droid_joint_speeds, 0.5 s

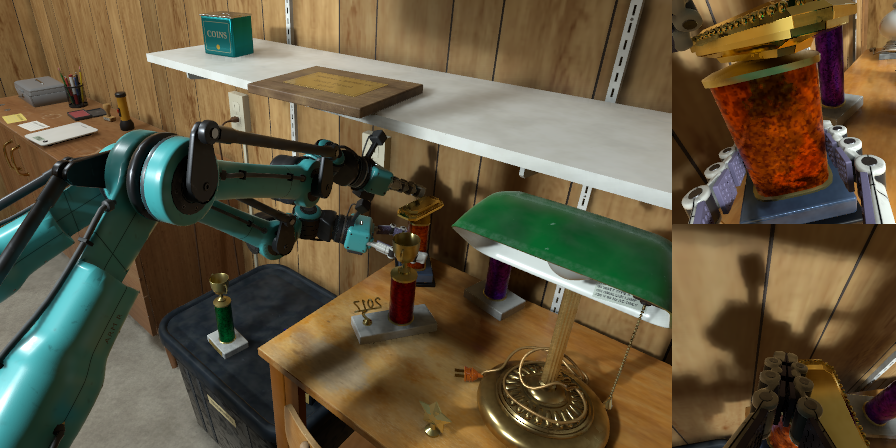R joints -18 54 113 -51 43 59, 906 -30 183, 85 -28 -44, -31 -95 0, 0. L joints -4 72 129 74 49 -80, 873 -69 69, 60 -77 -21, -79 -61 0, 72. Torso joints 14. Camera 63 -593 658, 63 60 -49, 69 -72 0

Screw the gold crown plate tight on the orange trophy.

[0.23, -0.40, 0.29, 0.75, -0.47, -0.92, 0.41, 0.00, 0.00, 0.00, 0.00, 0.00, 0.00, 0.46, 0.000]
